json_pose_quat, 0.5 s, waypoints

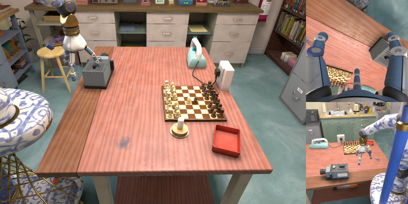R 326 224 201, 0 0 -100, 0 100 0, 142, tips 0 -82 147, 71 41 147, -71 41 147. Base. Camera 644 -576 637, 0 79 -61, 100 1 2
{"arm": {"position": [0.326, 0.224, 0.201], "rotation": [0.000, 0.000, 1.000, 0.001], "gripper": 0.142, "thumb": [0.000, -0.082, 0.147], "index": [0.071, 0.041, 0.147], "middle": [-0.071, 0.041, 0.147]}, "base": [0.000, 0.000, 0.000]}

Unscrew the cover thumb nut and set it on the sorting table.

{"arm": {"position": [0.326, 0.224, 0.200], "rotation": [0.000, 0.000, 1.000, 0.000]}, "base": [-0.005, 0.090, 0.001]}
